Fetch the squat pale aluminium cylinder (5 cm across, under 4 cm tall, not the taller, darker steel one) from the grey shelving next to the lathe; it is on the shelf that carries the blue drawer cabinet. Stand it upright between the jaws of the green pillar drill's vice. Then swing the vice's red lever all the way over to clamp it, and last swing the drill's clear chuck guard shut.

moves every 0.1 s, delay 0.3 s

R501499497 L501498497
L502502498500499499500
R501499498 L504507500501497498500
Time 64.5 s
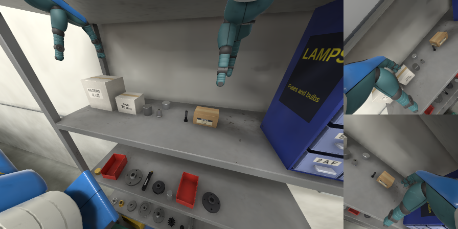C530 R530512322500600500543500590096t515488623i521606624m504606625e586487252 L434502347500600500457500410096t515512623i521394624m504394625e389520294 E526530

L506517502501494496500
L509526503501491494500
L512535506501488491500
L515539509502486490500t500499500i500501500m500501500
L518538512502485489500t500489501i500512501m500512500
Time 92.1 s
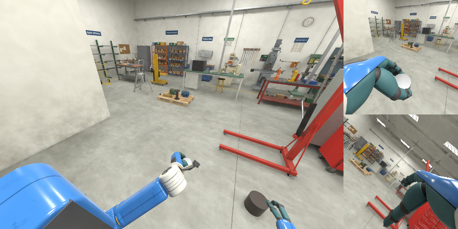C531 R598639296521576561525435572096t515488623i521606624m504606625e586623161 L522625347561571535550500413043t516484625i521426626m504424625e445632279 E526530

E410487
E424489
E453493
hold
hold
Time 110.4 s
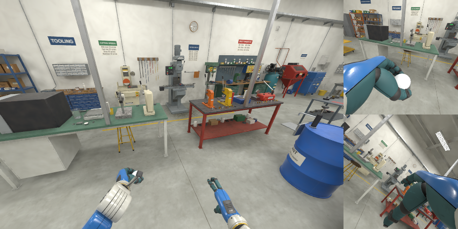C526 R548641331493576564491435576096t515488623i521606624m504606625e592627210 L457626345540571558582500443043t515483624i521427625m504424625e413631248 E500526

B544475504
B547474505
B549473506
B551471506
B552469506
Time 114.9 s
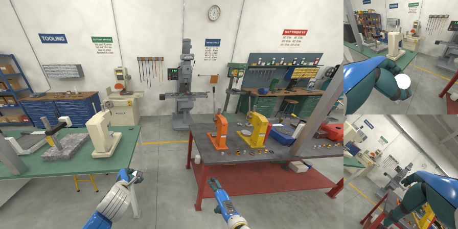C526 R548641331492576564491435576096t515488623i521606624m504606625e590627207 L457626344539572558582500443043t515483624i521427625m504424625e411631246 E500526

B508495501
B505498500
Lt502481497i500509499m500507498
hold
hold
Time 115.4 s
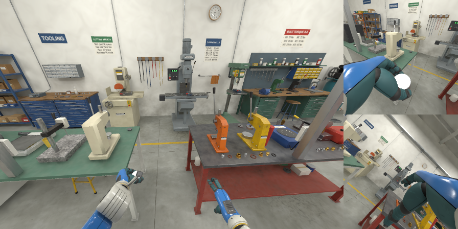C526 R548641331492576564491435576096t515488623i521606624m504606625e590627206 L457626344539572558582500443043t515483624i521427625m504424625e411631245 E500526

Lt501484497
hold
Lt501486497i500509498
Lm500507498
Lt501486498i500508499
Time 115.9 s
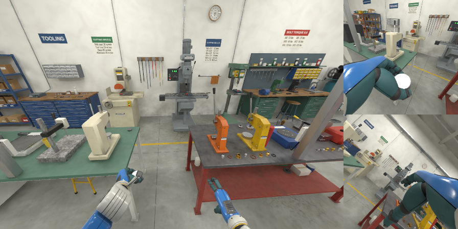C526 R548641331493576564491435576096t515488623i521606624m504606625e591627207 L457626344540571558582500443043t515483624i521426626m504424625e411631246 E500526

Lt501483497
Lt502481496i500509498m500507498
Lt501482497
Lt501483497 B502500500
B508500501
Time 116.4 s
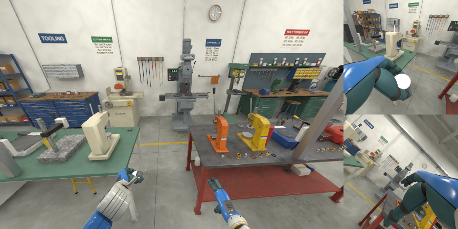C526 R548641331492576564491435576096t515488623i521606624m504606625e590627207 L457626344540571558582500443043t515483624i521426626m504424625e411631245 E500526

B516500502
Lt501482497 B523500502
B530500502
B537500503
B543501504
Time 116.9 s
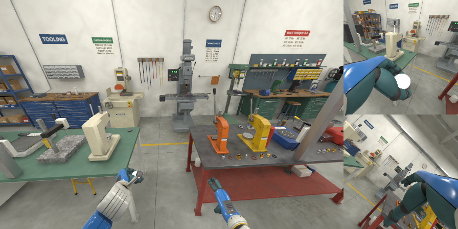C526 R548641332492576565491435575096t515488623i521606624m504606625e590627210 L457626345540571558582501443042t515483624i522427625m503424625e411631249 E500526

B549501505
B554501505
B559500505
B562500505
B566500506
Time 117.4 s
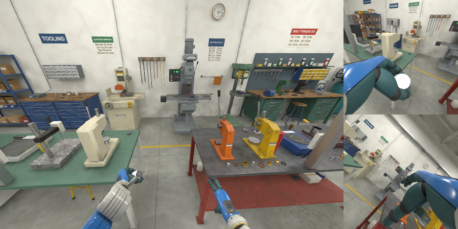C526 R548641331492576564491435576096t515488623i521606624m504606625e590627211 L457626345539571558582500443042t515483624i522427625m503424625e411631249 E500526

B569501506
B571501506
B571501507
B572501507
B570501506
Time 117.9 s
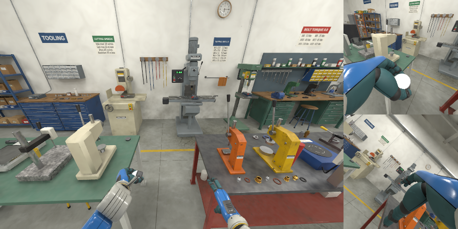C526 R548641331492576564491435576096t515488623i521606624m504606625e590627211 L457626345539571558582500443042t515483624i522427625m503424625e411631249 E500526

B569501506
B567501506
B564500506
B560500506
B555500505
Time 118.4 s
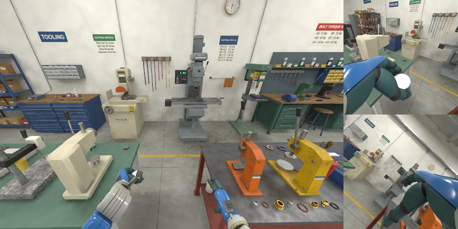C526 R548641331492576564491435576096t515488623i521606624m504606625e590627210 L457626344540571558582500443042t515483624i522427625m503424625e411631248 E500526

B552501504
B546501504
B539500504
B533500503
B527500502
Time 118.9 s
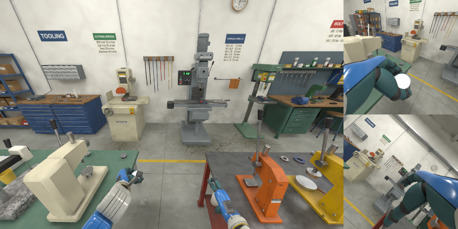C526 R548641330492576564491435576096t515488623i521606624m504606625e590627208 L457626344539572558582500443042t515483624i522427625m503424625e411631247 E500526

B519500502
B511500501
B505500500
B503500500
B505500500
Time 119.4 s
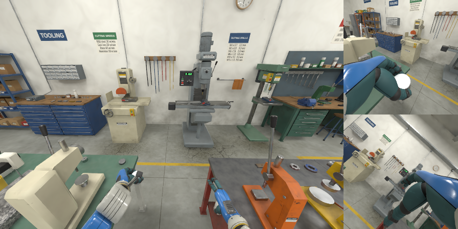C526 R548641330493577564491436576096t515488623i521606624m504606625e590627205 L457626344540572558582500443042t515483624i522427625m503424625e411631244 E500526

B509500500
B513500500
B518500500
B522500500
B525500500
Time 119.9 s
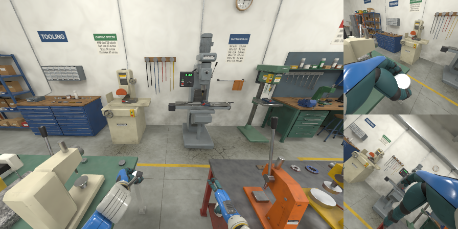C526 R548641331492576565491435576096t515488623i521606624m504606625e590627209 L457626345540571558582500443042t515483624i522427625m503424625e411631248 E500526

B529500500
B533500500
Li499509498m502508498 B536500500
B539500500
B543500500
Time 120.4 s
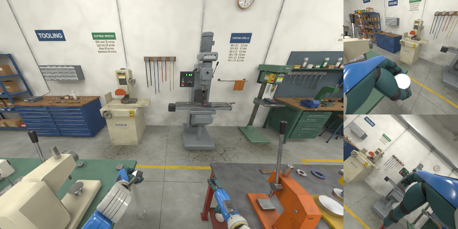C526 R548641331492576564491435576096t515488623i521606624m504606625e590627209 L457626345540571558582500443042t515483624i522427625m503424625e411631248 E500526

B547500500
B549500501
Li499510498m500508498 B552500501
B555500500
B558500500
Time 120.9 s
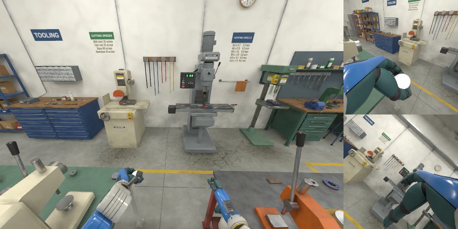C526 R548641331492576564491435576096t515488623i521606624m504606625e590627210 L457626345540571558582500443043t515483624i521427625m505424625e411631249 E500526

B560500500
B562500500
B565500500
B567500500
B569500500
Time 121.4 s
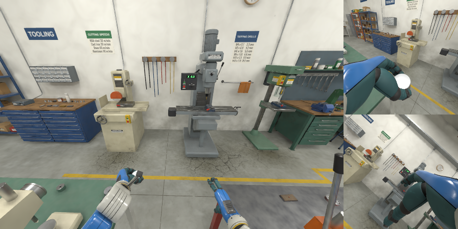C526 R548641331492576564491435576096t515488623i521606624m504606625e590627211 L457626345540571558582500443043t515483624i521427625m504424625e411631249 E500526

B570500500
B570500500
B573500500
B575500500
B574500500
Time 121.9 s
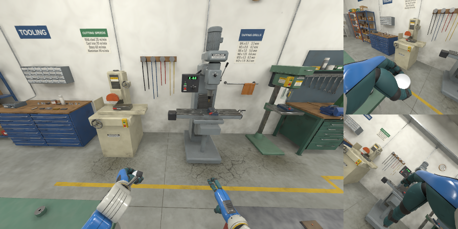C526 R548641331492576564491435576096t515488623i521606624m504606625e590627210 L457626344540571558582500443043t515483624i521427625m504424625e411631249 E500526

B575500500
B574500500
B576500500
B575500500
B575500501
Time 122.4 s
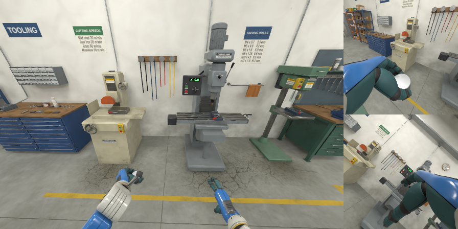C526 R548641331492576564491435576096t515488623i521606624m504606625e590627211 L457626344540571558582500443043t515483624i521427625m504424625e411631249 E500526

B576500501
B575500500
B573500500
B571500500
B570500500
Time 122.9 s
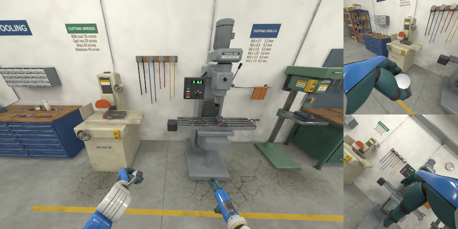C526 R548641331492576564491435576096t515488623i521606624m504606625e590627211 L457626345540571558582500443043t515483624i521427625m504424625e411631250 E500526

B569500500
B569500500
B566500500
B564500500
B562500500
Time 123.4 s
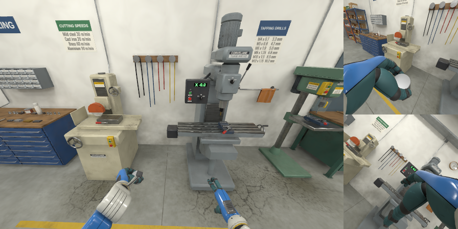C526 R548641331492576564491435576096t515488623i521606624m504606625e590627210 L457626344540571558582500443043t515483624i521427625m504424625e411631249 E500526

B558500500
B556500500
B554500500
B551500500
B549500500
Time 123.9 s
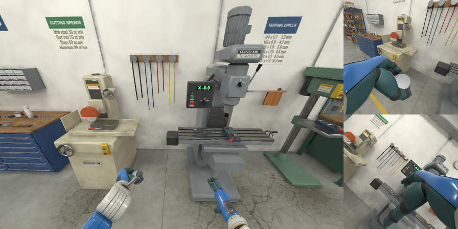C526 R548641331492576564491436576096t515488623i521606624m504606625e590627209 L457626344540572558582500443043t515483624i521427625m504424625e411631248 E500526

B545500500
B542500500
B538501500
B535501500
B531500500
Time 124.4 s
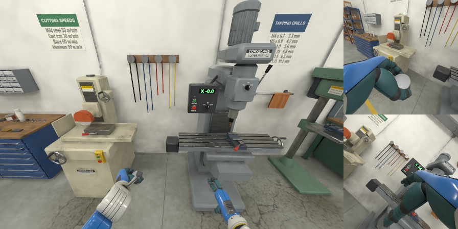C526 R548641331492576564491435576096t515488623i521606624m504606625e590627208 L457626344540572558582500443043t515483624i521427625m504424625e411631247 E500526

B527499501
B524500501
B520500500
B517500499
B512500500
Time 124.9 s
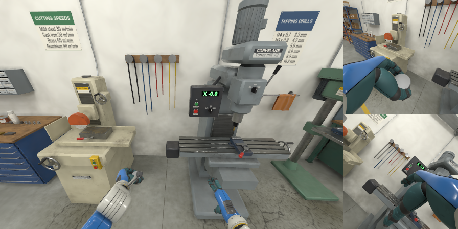C526 R548641331493576564491435576096t515488623i521606624m504606625e591627207 L457626344540571558582500443043t515483624i521427625m504424625e411631246 E500526

B508500500
B504500500
B504498500
B512493500
B525486500
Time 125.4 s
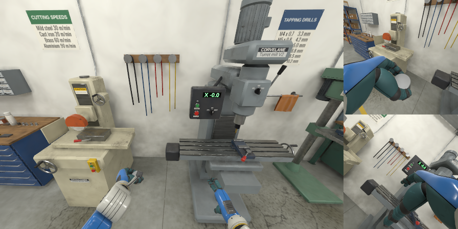C526 R548641330492576564491436576096t515488623i521606624m504606625e590627206 L457626344540572558582500443043t515483624i521427625m504424625e411631245 E500526

B537480500
B544475499
B549472499
B551471500
B548473500
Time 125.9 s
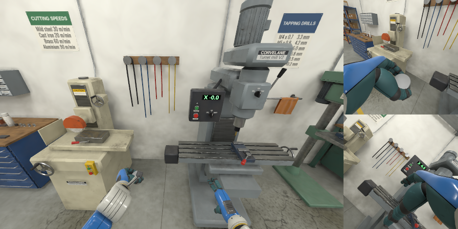C526 R549640332493576565491435575096t515488623i521606624m504606625e595627212 L458626345540571558582500443043t515483624i521427625m504424625e416631252 E500526

B540477499
B529484499
B517491500
B506495500
B502490500
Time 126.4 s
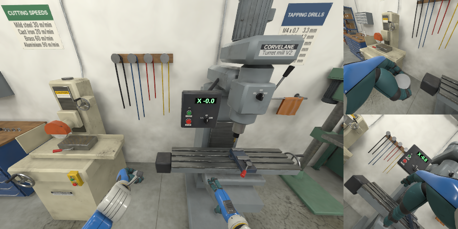C527 R547642330492577564492436576096t515488623i521606624m504606625e589626206 L457626344539572557582500443043t515483624i521427625m504424625e409631244 E500526

B503478500
B506465501
B508453501
B510444500
B510440500
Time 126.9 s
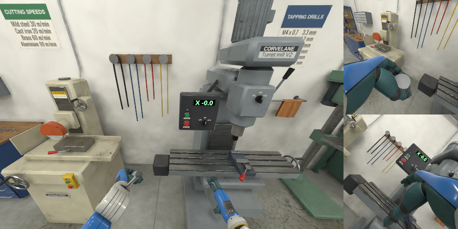C526 R550640331493576565490435576096t515488623i521606624m504606625e598627209 L459626345540571558582499443043t515483624i521427625m504424625e419631247 E500526

B511439501
B511442501
B510446500
B508455500
B506465500
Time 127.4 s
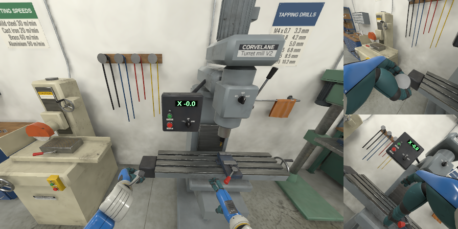C526 R549642331492576564492435576096t515488623i521606624m504606625e593626207 L458626344539572558582501443043t515483624i521427625m504424625e413631246 E500526

B504476500
B502488500
B500496500
B500497500
B500493500
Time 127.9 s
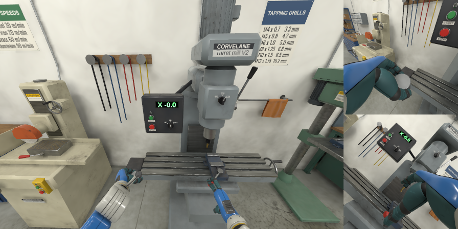C526 R546641331492576564491435576096t515488623i521606624m504606625e586627206 L455626344539572558582501443043t515483624i521427625m504424625e407631244 E500526

B500488500
B500484500
B501481501
B501478501
B501475500
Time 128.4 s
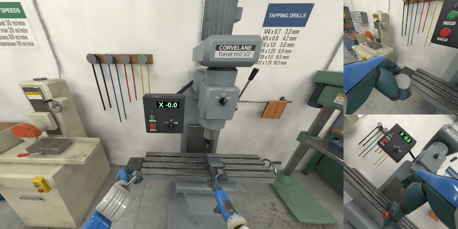C526 R549641331493576564491435576096t515488623i521606624m504606625e595627207 L458626345540571558582500443043t515483624i521427625m504424625e416631246 E500526

B501472500
Lt502481496 B501469500
B501465500
B501462500
B501460500
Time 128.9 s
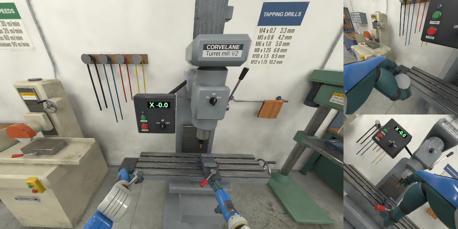C526 R548641331493576564491435576096t515488623i521606624m504606625e593627207 L458626344540571558582500443043t515483624i521427625m504424625e413631246 E500526

B501457500
B501453500
B501450500
B502448500
B502446500
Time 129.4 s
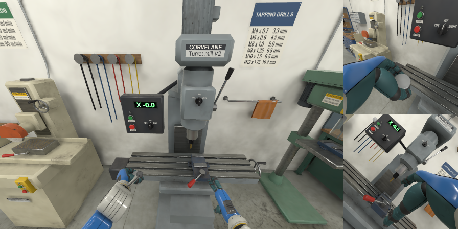C526 R549641331493576564491435576096t515488623i521606624m504606625e594627207 L458626344540571558582500443042t515483624i521427625m504424625e415631246 E500526

B502444500
B501440501
B501439501
B502437500
B502435500
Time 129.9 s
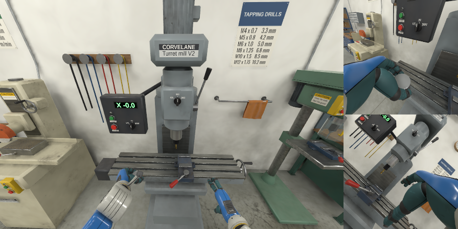C526 R548641331493576564491435576096t515488623i521606624m504606625e595627207 L458626344540571558582500443042t515483624i521427625m504424625e415631246 E500526

B502434500
B502431500
B502429500
B502429500
B502428500
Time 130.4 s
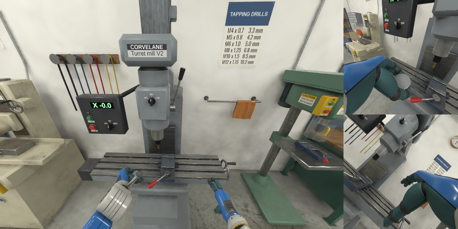C526 R548641331493576564491435576096t515488623i521606624m504606625e595627207 L458626345540571558582500443042t515483624i521427625m504424625e416631246 E500526

B502427501
B502427501
B502425500
B502425500
B502424500
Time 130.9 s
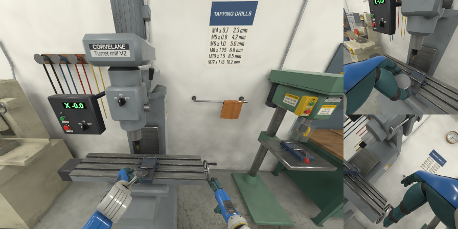C526 R548641331493576564491435576096t515488623i521606624m504606625e595627207 L457626344540571558582500443042t516483624i521427625m504424625e415631246 E500526

B502425500
B502424500
B502424501
B502424500
B502425500
